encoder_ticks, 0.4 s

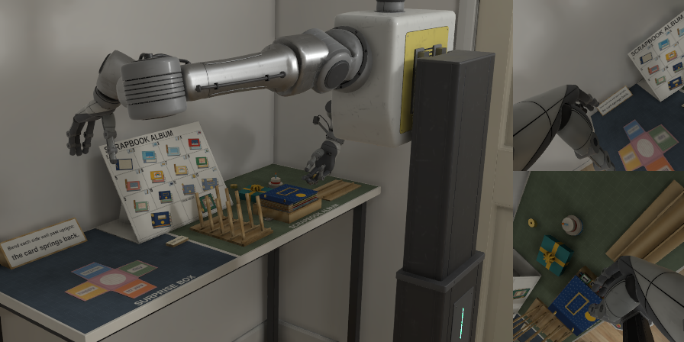R joints 14 56 -22 80 97 -72 81, 538 -413 100, -1 96 -27, 17 -27 -95, 23, tips 15 31 134, 26 70 135, 7 71 136, -11 43 71. L joints 26 87 -36 126 51 -58 57, 574 418 339, 0 0 -100, -100 0 0, 104, tips 9 10 133, 25 -112 135, 6 -113 135, -11 -113 131. Torso joints 889. Base. Camera -681 1415 766, 59 -75 -29, -79 -62 0
2211,2686,1799,2959,3150,1229,2975,23,15,31,134,26,70,135,7,71,136,-11,43,71,2344,3034,1635,3486,2627,1391,2696,104,9,10,133,25,-112,135,6,-113,135,-11,-113,131,889,0,0,2048

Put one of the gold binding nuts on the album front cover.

2285,2780,1677,3191,2881,1181,3012,38,14,24,134,26,77,135,7,77,135,-11,43,71,2344,3034,1635,3486,2628,1391,2696,104,9,10,133,25,-112,135,6,-113,135,-11,-113,131,889,0,0,2048
